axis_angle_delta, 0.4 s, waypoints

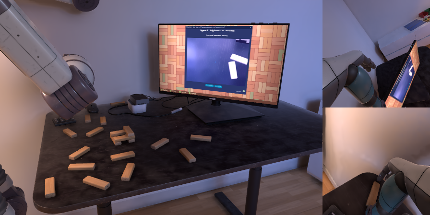R 322 335 22, 0 -1 -100, -23 97 -1, 56, tips 22 6 153, 22 111 155, 9 54 93. L 814 33 599, 0 0 -100, -100 0 0, 119, tips 21 14 152, 30 -130 154, 6 -130 154. Camera 142 -918 424, 47 82 -32, 86 -50 -1

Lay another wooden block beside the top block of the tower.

right position: 0.0 0.1 -0.1; rotation: -0.15 0.83 0.54 0.5; gripper: 4.7; thumb: 0.0 0.6 0.0; index: 0.0 -0.6 0.0; middle: 0.0 0.0 -0.1
left position: 0.0 0.0 0.0; rotation: 0.27 -0.95 -0.12 0.3; thumb: 0.0 0.0 0.0; index: 0.0 0.0 0.0; middle: 0.0 0.0 0.0
